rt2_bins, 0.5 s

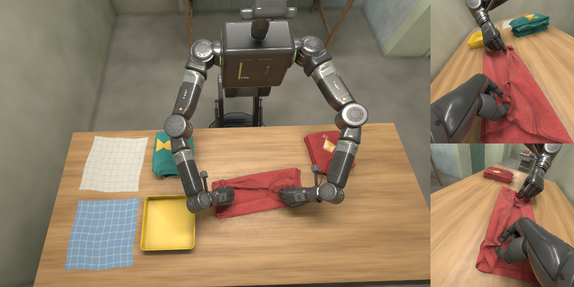R 527 -148 28, -40 1 -91, 3 100 0, 2, tips 15 35 124, 16 59 125, 7 44 70, -10 42 63, -22 40 57. L 547 119 34, -36 -9 -93, -26 97 0, 3, tips 15 -34 124, 15 -60 126, 6 -44 70, -10 -40 64, -21 -39 58. Base. Camera 782 -191 1074, -42 1 -91, 3 100 -1

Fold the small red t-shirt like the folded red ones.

0 129 124 127 128 128 128 208 128 122 128 128 134 128 128 128 130 128 128 130 128 128 129 128 128 128 128 128 128 212 128 132 128 128 124 128 128 128 130 128 128 129 128 128 129 128 128 128
